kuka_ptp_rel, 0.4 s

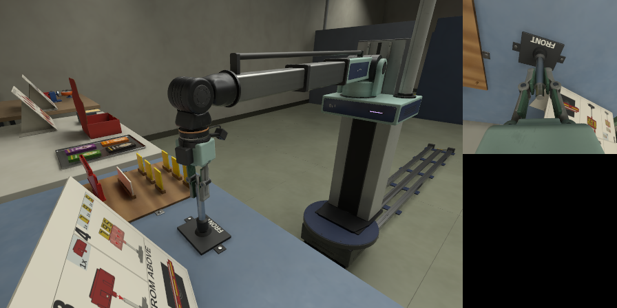R joints -6 90 262 277 0 -90 168, 1043 108 117, 0 0 -100, -31 95 0, 17. Torso joints 658. Camera 1286 540 419, -57 -72 -39, -78 63 -3

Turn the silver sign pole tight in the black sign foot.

GRIP(33.9)
